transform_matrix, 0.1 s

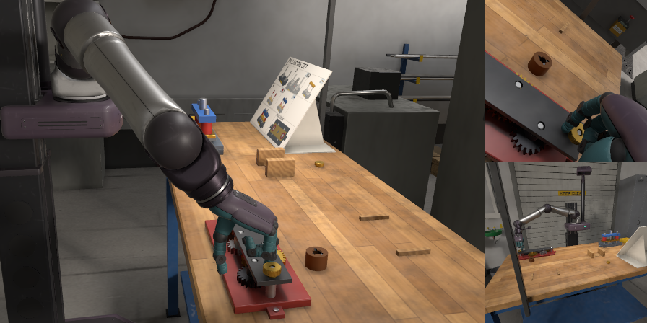R 347 -617 66, 0 1 -100, 100 0 0, 39, tips 14 8 125, 19 82 126, 6 43 74, -10 40 66, -21 39 60. Base. Camera 181 -1253 447, 22 92 -31, 97 -22 4
matrix: -0.003 1.000 0.002 0.347 1.000 0.003 0.008 -0.617 0.008 0.002 -1.000 0.066; gripper: 0.039; thumb: 0.014 0.008 0.125; index: 0.019 0.082 0.126; middle: 0.006 0.043 0.074; ring: -0.010 0.040 0.066; little: -0.021 0.039 0.060
base: 0.000 0.000 0.000

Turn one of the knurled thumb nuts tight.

matrix: 0.005 1.000 0.001 0.351 1.000 -0.005 0.002 -0.630 0.002 0.001 -1.000 0.067; gripper: 0.044; thumb: 0.015 0.008 0.125; index: 0.017 0.090 0.125; ring: -0.010 0.040 0.065; little: -0.021 0.038 0.059
